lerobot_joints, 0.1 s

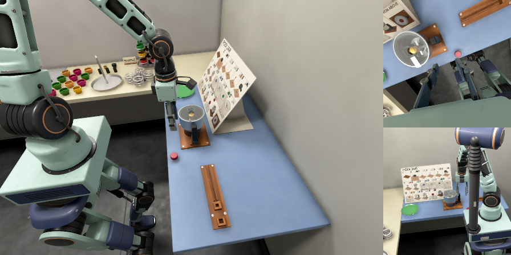R joints -71 17 -53 131 22 40 10, 348 131 974, 1 1 -100, -15 -99 -1, 52. Torso joints 387. Base. Camera 366 -386 1435, 7 71 -70, 99 -14 -5
{"j1.pos": -70.7, "j2.pos": 16.8, "j3.pos": -53.3, "j4.pos": 131.4, "j5.pos": 21.5, "j6.pos": 40.0, "j7.pos": 10.4, "grip.pos": 38, "t1.pos": 386.7, "forward.pos": 0.0, "left.pos": 0.0, "turn_left.pos": 0.0}

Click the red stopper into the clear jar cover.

{"j1.pos": -61.4, "j2.pos": 20.0, "j3.pos": -46.7, "j4.pos": 136.8, "j5.pos": 27.6, "j6.pos": 31.9, "j7.pos": -2.9, "grip.pos": 38, "t1.pos": 386.7, "forward.pos": 0.2, "left.pos": 0.1, "turn_left.pos": 0.0}
